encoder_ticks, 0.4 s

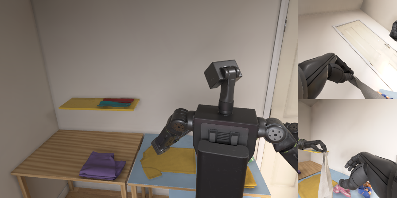R joints -6 42 13 121 104 -58 -9, 420 -201 1219, 0 80 -60, 83 34 45, 33, tips 13 16 104, 17 62 105, 3 62 105, -11 62 103, -23 64 92. L joints 19 33 -39 141 -4 -55 39, 464 37 1257, 66 -34 -67, -59 31 -74, 0, tips 12 -33 105, 20 -40 105, 4 -38 106, -10 -38 102, -23 -40 92. Torso joints 939. Base. Camera -916 7 1906, 87 33 -36, 34 -94 -5
1977,2521,2190,3422,3231,1383,1947,33,13,16,104,17,62,105,3,62,105,-11,62,103,-23,64,92,2261,2419,1606,3655,2008,1426,2494,0,12,-33,105,20,-40,105,4,-38,106,-10,-38,102,-23,-40,92,939,0,0,2048

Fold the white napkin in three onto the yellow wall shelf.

1978,2521,2190,3421,3231,1383,1947,34,13,16,104,17,63,105,3,62,105,-11,63,103,-24,64,92,2262,2419,1606,3655,2009,1426,2494,0,14,-51,98,16,-32,102,4,-34,104,-10,-38,102,-23,-40,92,939,0,0,2048
